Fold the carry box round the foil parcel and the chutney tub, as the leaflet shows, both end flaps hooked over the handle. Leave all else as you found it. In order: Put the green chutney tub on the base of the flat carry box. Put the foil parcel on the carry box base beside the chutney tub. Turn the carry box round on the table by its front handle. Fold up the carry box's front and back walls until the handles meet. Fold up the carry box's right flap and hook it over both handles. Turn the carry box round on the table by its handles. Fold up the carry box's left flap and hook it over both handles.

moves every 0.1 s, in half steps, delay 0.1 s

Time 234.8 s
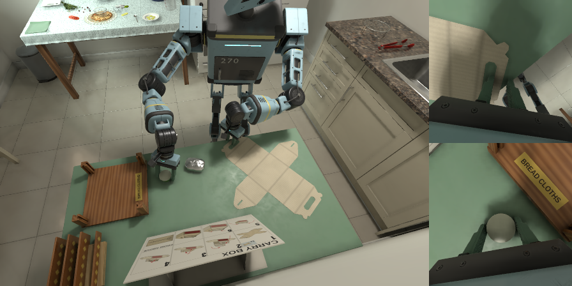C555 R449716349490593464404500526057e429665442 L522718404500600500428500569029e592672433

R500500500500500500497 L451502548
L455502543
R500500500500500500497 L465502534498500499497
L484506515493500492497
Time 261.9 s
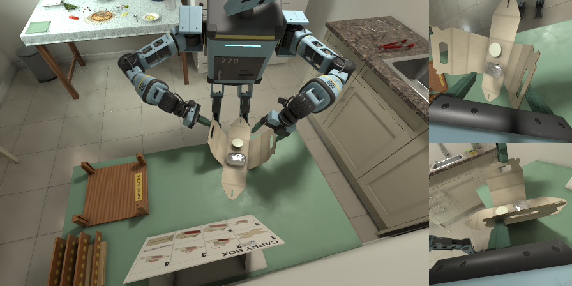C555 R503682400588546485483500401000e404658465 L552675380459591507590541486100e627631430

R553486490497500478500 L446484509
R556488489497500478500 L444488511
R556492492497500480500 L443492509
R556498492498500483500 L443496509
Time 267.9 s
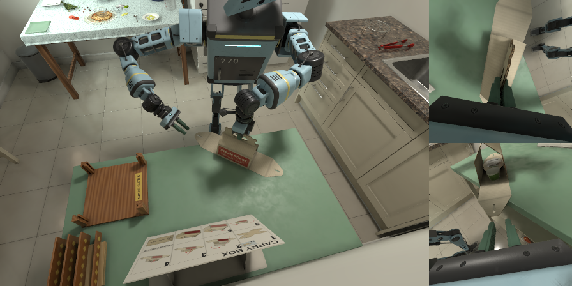C555 R468712412574557466458500409022e391651493 L531685383500600501543499591003e594622426

hold
hold
hold
hold
R510516497
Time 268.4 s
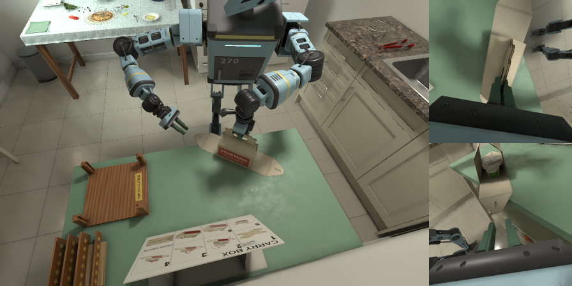C555 R467712413575557466459500409022e391651493 L531685383500600500542499591003e594622426

R521532496
R534540491
R542538487e514528468
R545522484e515524466
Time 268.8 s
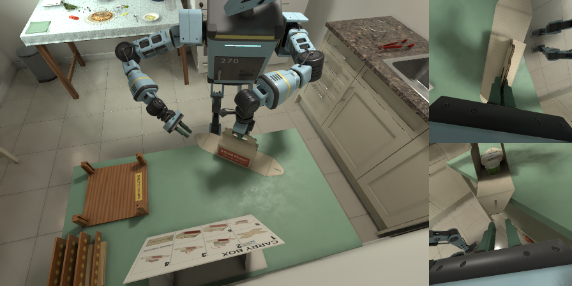C555 R474720411575557466459500409022e394657488 L531685384500600500542499591003e594622426

R540502483
R526484489 L500510500
R509468494 L500514500
R505456496 L500516503
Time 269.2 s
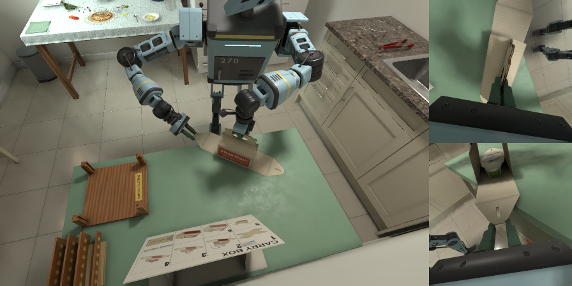C555 R480717408575557466459500409022e395658485 L531686383500600500542500591003e594623426

R505448496 L500518503
R512440494 L500520503
R520438490 L499520502
R528438486 L500518500
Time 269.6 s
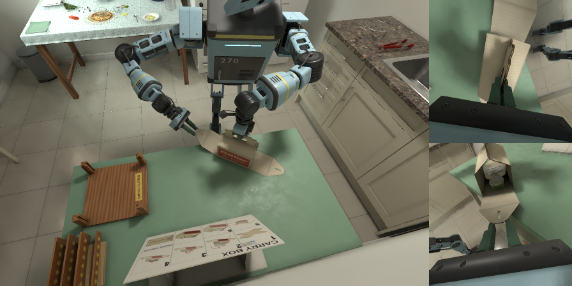C555 R482705407575557466459500409022e394654484 L531688384500600500542500591003e595624426

R533440482 L500518500
R540444480498500496500 L500520503
R544450478498500493500 L500518503
R551456476496500492500 L499514502
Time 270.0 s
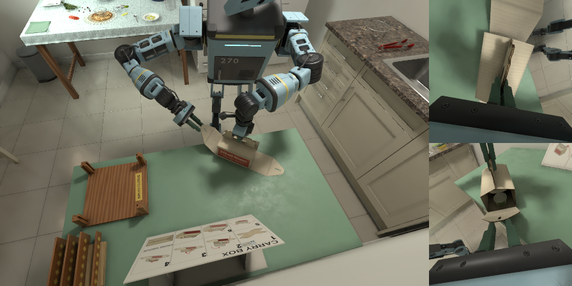C555 R490693404576555466459500409022e396654479 L531691384500600500542500591003e595625425

R555460474494500491500e520508457 L500510500
R556470475496500489500e521510458
R550478477496500489500
R531490486496500492500
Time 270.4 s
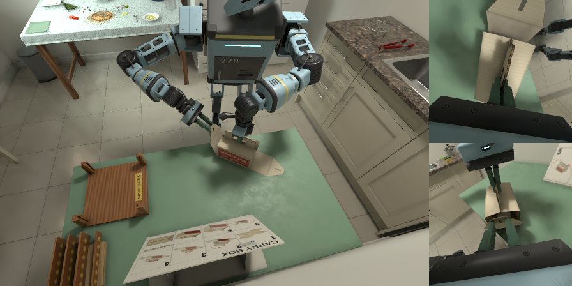C555 R502686399580549464459500409022e401657470 L531691384500600500542500591003e595625425

hold
hold
hold
hold
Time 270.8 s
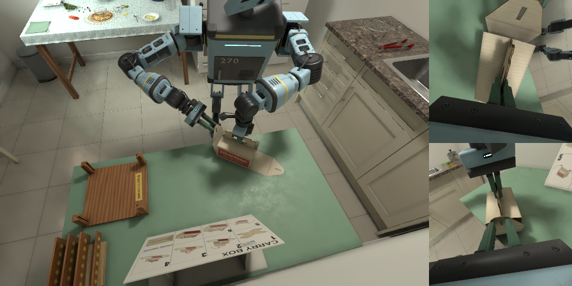C555 R503685398580547464459500409022e401657469 L531691384500600500542500591003e595625425

R512498494498500496500 L500512500
R525496486498500493500 L500516500
R535496484496500492500 L500518500
R536498482496500492500 L500516500
R536502482496500492500
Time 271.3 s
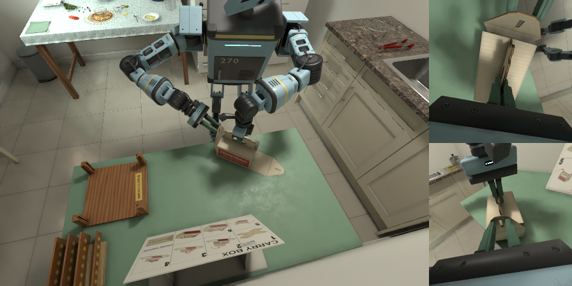C555 R509684395583542463459500409022e405661465 L531693384500600500542500591003e594626425

R532504484496500492500 L500510500
R522504491 L500510503
R509502494 L500512503
R505500496 L502512504
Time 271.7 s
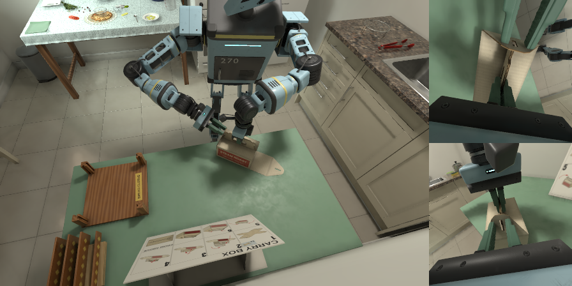C555 R514685393584538462459500409022e408663462 L531693384500600500542500591003e595627425

R504502498 L502512504
R508504496
R512506494 L498508499
R513508492
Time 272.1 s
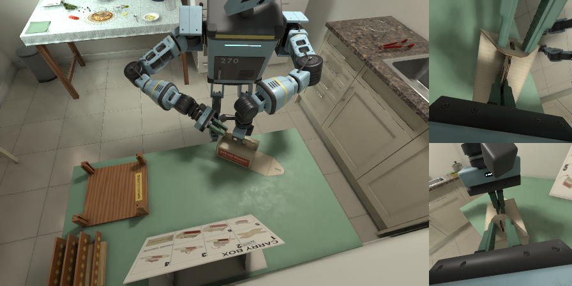C555 R516685392584538462459500409022e409664461 L532694384500600500542500591003e595627425

R512508494
R509508494
R509508494
R508508496
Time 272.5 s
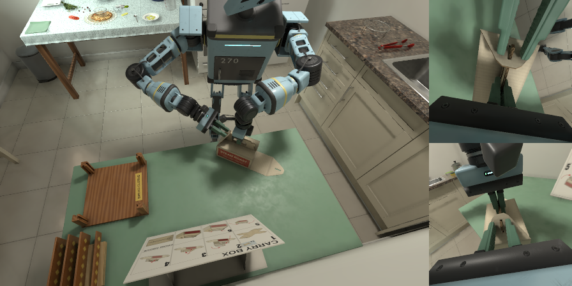C555 R518686391584538462459499409022e410665460 L532695384501600500541499591003e595627425

R507508498501500498500
hold
hold
R495508504 L497504500
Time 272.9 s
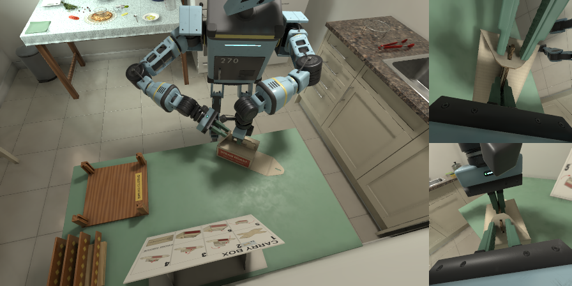C555 R518686391584537461458500409022e410665460 L532695384501600500541499591003e595627425

R480510510502500501500 L497502500500498500500
R460510517 L497502500500488500500
R444506525502500501500 L499502502500474500500
R438506529502500504500 L499502502500452500500
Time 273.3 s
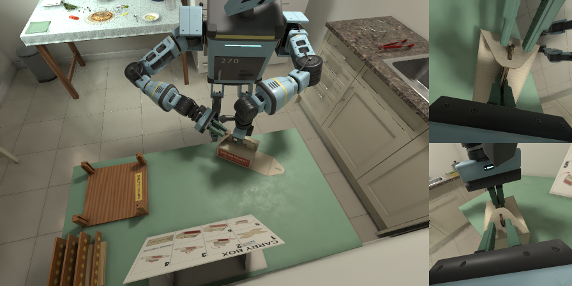C555 R512688394584538461458500409022e405664466 L532695384501600500536499593003e595627425

R440508530 L500502500498430499500
R440510527 L501502498498410499500
R440514527503500502500 L501502498498398499500e496486502
R440522527504498505500 L500502500498394499500
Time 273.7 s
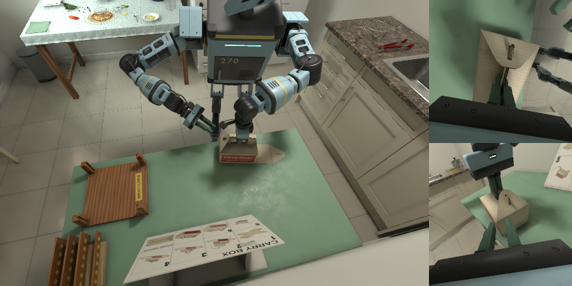C555 R498690400583540462458500409022e398660477 L532695384500600501482500598003e594625425

R438534529504498508500 L500502500498394499500
R438544529504500511500 L500502500498394499500
R438550529506500512500 L500502500498394499500
R440550527506500512500 L500502500498394499500
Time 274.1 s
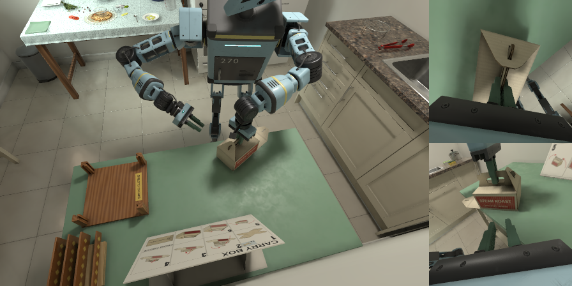C555 R485698406581546463459500409022e394656487 L531694384500600500418500557003e594623426

R440550527506500512500 L501502498498392499500e490484503
R441550525504500511500 L501502498498392499500
R446546525504500511500 L501502498498394499500
R460536520504500508500 L500502500498394499500
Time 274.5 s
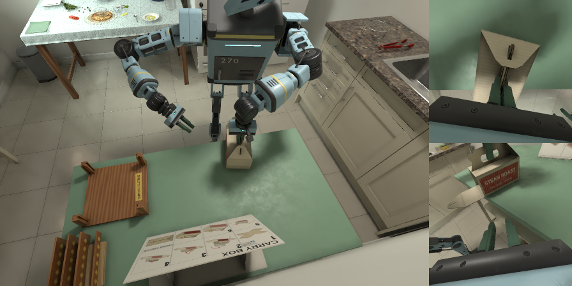C555 R472708412576554465458500409022e392652493 L532694384500600501402500482003e593620426

R473522512504500505500 L501502498500394497500
R486512505 L500502497500404497500
L500502500500418497500
L502504501500440497500
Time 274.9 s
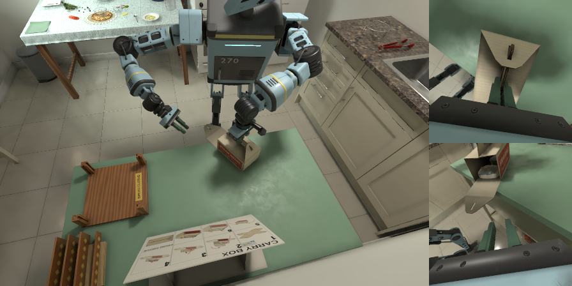C555 R467713414575557466459500409022e391650494 L531694384499600501438500421003e591618427

L503504500500462497500
L501502498500482497500
hold
hold
